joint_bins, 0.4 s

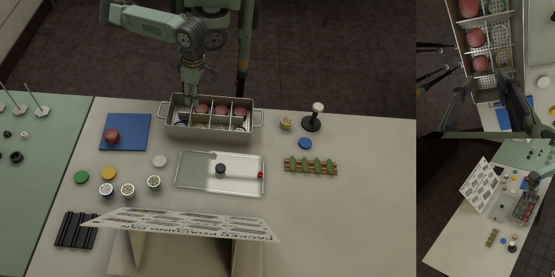R joints 75 109 -59 127 -56 101 -19, 538 -26 125, 0 0 -100, 98 -19 0, 47. Torso joints 608. Base. Camera 1271 95 933, -57 -6 -82, -10 99 0

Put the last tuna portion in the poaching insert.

143 136 124 102 126 135 147 128 128 128 128 128
